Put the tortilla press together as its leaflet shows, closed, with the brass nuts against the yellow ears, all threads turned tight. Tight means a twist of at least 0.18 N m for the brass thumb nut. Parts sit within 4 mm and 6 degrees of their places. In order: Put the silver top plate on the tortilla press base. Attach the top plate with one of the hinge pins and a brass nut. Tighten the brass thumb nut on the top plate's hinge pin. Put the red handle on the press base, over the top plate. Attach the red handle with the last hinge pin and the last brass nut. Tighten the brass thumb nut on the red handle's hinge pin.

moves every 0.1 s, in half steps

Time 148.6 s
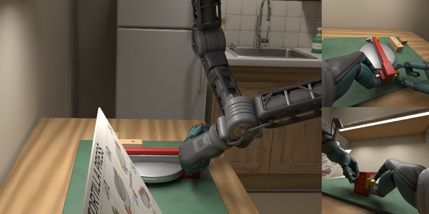C515 R525614555454554430427431495010t515528624i517562625m506544569r490540561e541550656 L526613536508578562598484507006t515469624i516440625m507456569r490459561e625533489

R498496497501500469500 L504500502497500532500
R498498497502500470500m500500497r500501497 L505498504499500531500t503480493m500500497r500499497
R498498497502500470500 L501496507501500530500
R498498497502500473500m500500497r500501498 L496498511499500528500m500500497
R498498497501498479500 L496500511500500523500r500499499
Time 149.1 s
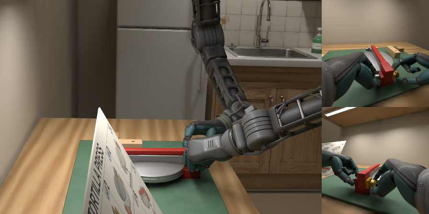C515 R525614555470566431411454494010t514528624i517562625m506544565r490541557e541547664 L526613537486578560599512507007t514470624i516441625m507456565r490458557e621527474

R498498494501498482500 L502502499498500517500e409472403
R498498494501500484500t505520494i502482494m500501499r500501499 L505502494498498514500e437480442
R499498496502500486500 L506502495498500514500e465492474
R499500498502500486500 L506500501499502516500e481500489
R498500501501500484500 L502500503499500516500
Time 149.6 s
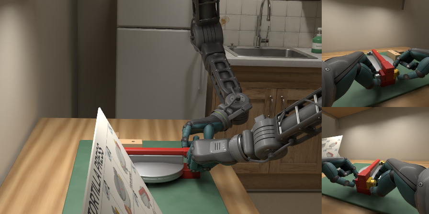C515 R524614554481570432406468494010t515528624i516563625m506545563r490543556e541546667 L526613536474577559596527507007t515470624i516441626m507456564r490457556e607523460

R497500500501500484500 L503500500499500516500
R497500500501500484500 L503502500499500516500
R499498498502500486500 L501500502499500516500
R498498501502500486500e507492509 L502500503499500516500
R498500501501500484500 L501500502499500516500
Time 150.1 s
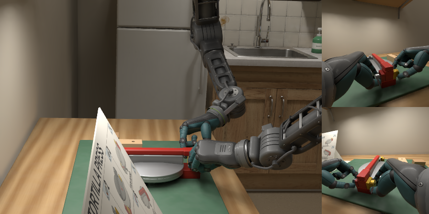C515 R524614554491573432402481494010t515528624i516563625m506545563r490543556e541545669 L526613536463572558591540508007t515470624i516441626m507456564r490457556e606525461

R497500500503500478500t505520494r500501500e511492511 L503502500499500521500
R494500499505500461500e522488516 L506504501497502538500
R494500499504500446500e524488517 L508506501495502552500
R493500501503500445500 L508506504496500556500
R494500499503500449500 L507506502496500554500
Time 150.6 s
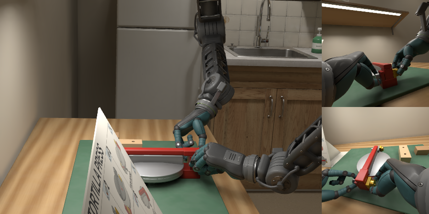C515 R524614554518573434402518494010t515528624i516563625m506545563r490543556e544543673 L527613536440556557571570506006t516469624i515440626m507456564r490457556e603532467

R496498498502500463500 L505504504497500538500
R499498498501500482500
L501500502500500503500
hold
Rt505519494i502482494 Lt502481494m500499499r500499500
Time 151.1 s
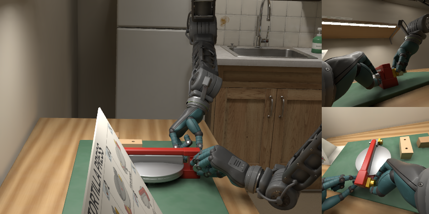C515 R524614554530570435406534494010t515529624i516563625m506545563r490543556e538543674 L527613536431545556557582505006t516469624i515440626m507456564r490457556e601537472

Rt503509498i501491498 Lt501491498i502509497
Rt500499500i501500500 Lt500501500i500499500m500501500r500501500
R502500499t500497500i501502500 Lt500502500i500498500m500501501r500501500
Rt500496500i500504500 Lt500504500i499496500
Rt501495500i500505500m500499503r500499503 Lt500506500i499493499m500500502r500501503
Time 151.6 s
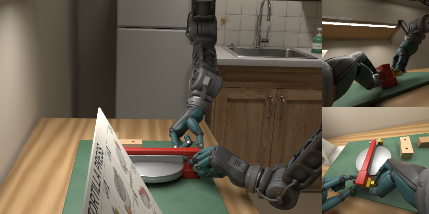C515 R524613554530570435406534494015t515526624i516566626m506545563r490543556e538543673 L527613536431545556558582505010t515472624i515437626m507456564r490458556e601537472

Rt500497500i499505499m500499507r500498506 Lt500504500m500500504r500501505
Ri499503499m500498507r500497507 Lt500501500i500497500r500501505
Ri499501500m500500506r500498506 Lt500499500m499501507r500501506
R501500502500500513500m500500505r500499504 L499500498500500487500r500501505
R501500502497500532500m500500502 L494498499503500468500m500500505
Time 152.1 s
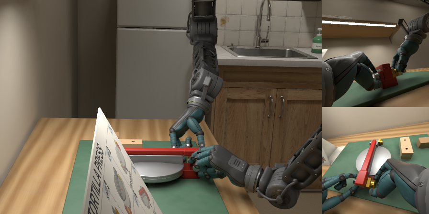C515 R524613554527571435405531494019t515523624i515571625m507543572r490540564e540543673 L527613536433548556560580505016t515475624i515431626m506457571r490460564e601536471

R506500501497500545500i500499500m500500502e554496491 L496496498504500454500m500500502
R508502501498500552500m500501501r500500501e527500489 L493494498504500446500m500500502r500500501
R508502501496500556500e491510485 L492494499504500444500
R506498498495500549500e474514482 L494496499503500452500m500499501
R504498499497500538500e474514482 L497498500503500462500
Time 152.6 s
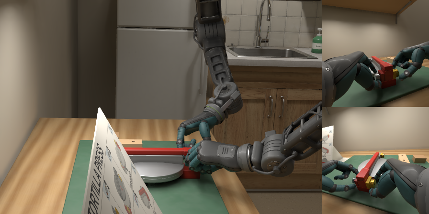C515 R524614554495574433401487493019t515523624i515571625m507544574r490540566e543544670 L526613536460571558589544507015t515475624i515432626m506457574r490460566e605526461

R503500500497500532500 L496498501501500469500
R503502500498500530500 L494500499502500470500e508488494
R503502500498500530500 L496500501502500470500
R503502500498500530500 L494500499501500469500
R503502500497500525500 L496498501502500476500
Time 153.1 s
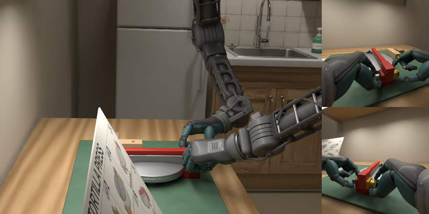C515 R524614554474568431409459494019t515523624i515571625m507544574r490540566e542547665 L526614536482579559598516508016t515475624i515432626m506456574r490460566e610524462

R503502500499500518500 L498496501502500483500e502498499
R502500499498500514500 L496498498502500486500e477494480
R502500499500500513500 L497500500502500486500
R501502502500500513500 L498502501502500486500
R500502500500500513500 L498502497500500487500
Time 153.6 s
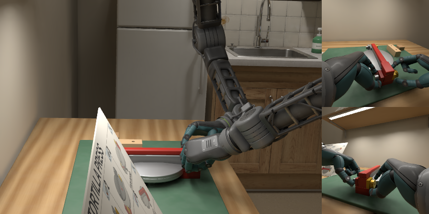C515 R525614554465562430416446494019t515523624i515571625m507544574r490540566e542548661 L526613536494579561600502508016t515475624i515432626m506456574r490460566e604522457

R502502499500500513500 L498500497500500487500
R503500500498500514500 L499500498500500487500
R501500502498500514500 L497500500502500486500
R500502500499500511500 L499500498502500486500
R502502499499500511500 L499500498502500486500
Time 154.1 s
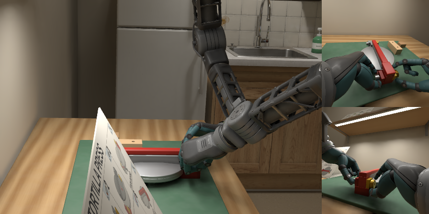C515 R525614554457557430423436495019t515523624i515571625m507544574r490540566e542550658 L526613536503578562599490507016t515475624i515432626m506456574r490460566e593518451

R502502499500500513500 L499502498499500486500
R501502502499500516500 L495500504501500484500e448486485
R501502502499500518500 L495500504502500483500
R502502499498500520500 L497500502502500480500
R502502499498500520500 L498500501501500479500
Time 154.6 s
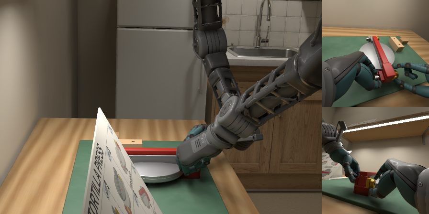C515 R525614554449549429434425496019t515523624i515571625m507544574r490540566e542551653 L525613536515576563597475507016t515475624i515432626m506456574r490460566e577513447

R500502500499500518500 L499502498501500479500e379454491
R501502502500500513500 L500504497
L503504498499502493500
L506502501
hold
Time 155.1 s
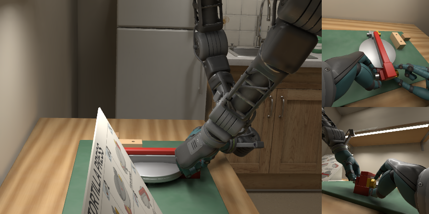C515 R525614554445544429441419496019t515523624i515571625m507544574r490540566e543552649 L526614536523574563593465507015t515475624i515432626m506456574r490460566e561507446

hold
hold
Rt500504500i500495500 Lt500496500i500506500
hold
Rt500504500i500495500 Lt500496500i501507499
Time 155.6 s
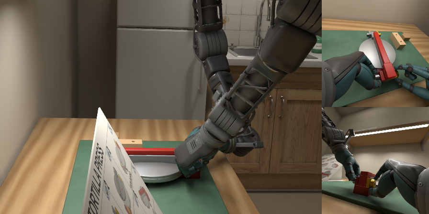C515 R525614554445544429441419496015t515525624i515567626m507544574r490540566e542552649 L526614536523574563593465507011t515472624i515436626m506456574r490460566e561507446

Rt500504500i500494500 Lt500496500i501507499
Rt500504500 Lt500499500i501504500
Rt501500500i500498500 Lt500494498i500507498m500500499r500500499
Rt501507498i501492497m500500499r500500499 Lt501487496i502513495m500500497r500500497
Rt502515496i503485495m500500497r500500497 Lt502480493i503519492
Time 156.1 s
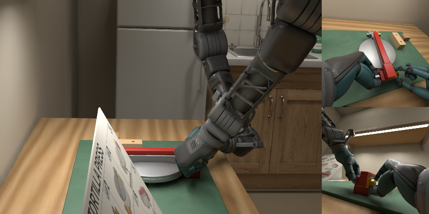C515 R525614554445544429441419496012t515527624i515564626m507544574r490540566e542552649 L526614536523574563593465507007t515470624i516440625m506456573r490460565e561507446

Rt502520494i504481493 Lt502481494i503518493m500500497r500500497
Rm500500497r500500497 Lt502480494i503518493m500500497r500500497
R500498500501500492500t501520494i502481493m500500497r500500497 L501500502500500510500m500500497
R498496501502500473500m500500497 L502498503498500527500m500500497r500500497
R498496501504500459500m500500497r500500497 L507498502496500541500
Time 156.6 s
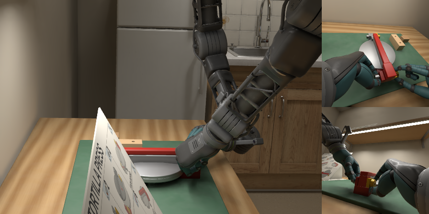C515 R525614554449549429434425496010t514528624i515562625m507544569r490540561e542551653 L526614536517576562596474507006t515470624i516441625m507456568r490460560e568510446

R496496501503500455500 L507498499496500546500m500500497r500499497e598536512
R494496499503500455500t503520494m500500497r500501497 L506500498496500546500
R494496499503500455500 L504502499497500545500
R496496501505500451500m500500497r500501498 L507502499497500551500m500500497r500499498e530526519
R493498501504500444500 L507502499494500558500
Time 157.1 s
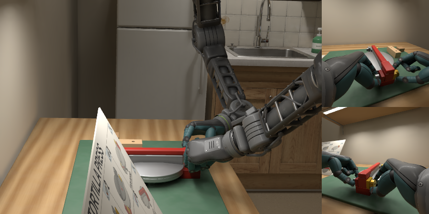C515 R524614554474568431409460494010t514528624i515562625m507544565r490541557e542547665 L526613536483578560598516507006t516470624i516441625m507456565r490459557e586518450

R491498502504500441500 L508502501495500562500
R494498502504500441500m500501499r500501499e511480534 L510504503496500564500
R494498502504500441500e527482525 L508506501495500562500m500499499r500499500
R491500502504500441500 L507506502496500559500
R493500501504500446500 L506506501497500555500
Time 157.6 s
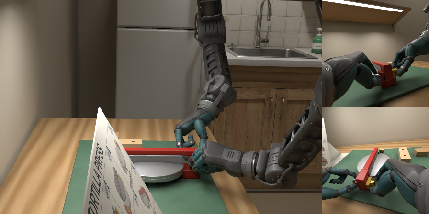C515 R524614554514573434401513494011t515528624i515563625m507545563r490542556e544543672 L527613536443559557575566506007t516469624i516440625m507455563r490457556e586530459

R496500501503500455500 L503504500497500548500
R498500501502500473500 L501502502497500528500
R500500500501500489500
hold
hold
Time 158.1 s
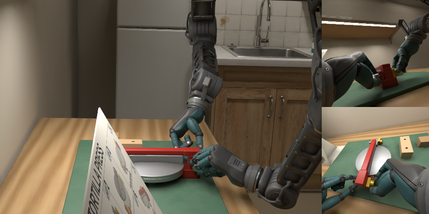C515 R524614554530570435406534494011t514528624i515563625m507545563r490542556e538543673 L527613536431546556558581505007t516469624i516440625m507455562r490457556e584536466

Rt502514496i502487496 Lt500487496i502513495
Rt501504499i501496499 Lt500496499i501504499
Rt500499500i500501500 Lt500501500i500499500
Rt500497500i500503500 Lt500503500i500497500
Rt500495500i500504500 Lt500505500i499494500m500500501
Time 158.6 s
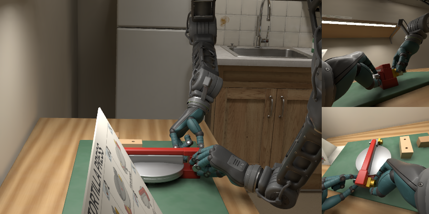C515 R524614554530570435406534494015t514526624i515566625m507545563r490542556e538543673 L527613536432546556559581505011t516472624i516438625m507455562r490457556e584536466

Lt500505500i500493500m500500502r500502505
Rt500498500i500502500 Lt500502500i500495500m500502507r500501505
Ri500502500m500499505r500499504 Lt499500500i500498500m500502508r500501505
R498500501499500506500t501500500i500502500m500500506r500498506 L500500500502500496500m500501508r500501505
R498500501499500521500m499500506r500498507 L497498500501500479500r500501505e497480477
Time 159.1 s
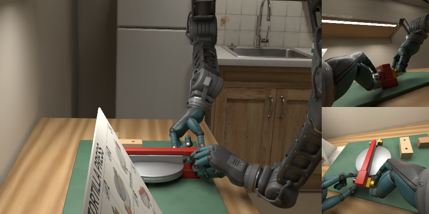C515 R523614554527570434405531494019t515523624i515570625m507544568r490541561e538543673 L527613536433548557561579505016t515475624i515432625m507457572r490459563e584535465

R503498500498500540500m499500506r500499506 L496498498502500460500
R507500499497500551500m500500502e550498489 L495496496502500448500m499500502
R508502501497500558500m500500502e512506486 L494496499504500441500
R507500499497500561500m500500502r500500501e476516478 L489494499504500441500
R506498498494500561500e465520471 L490496497504500441500
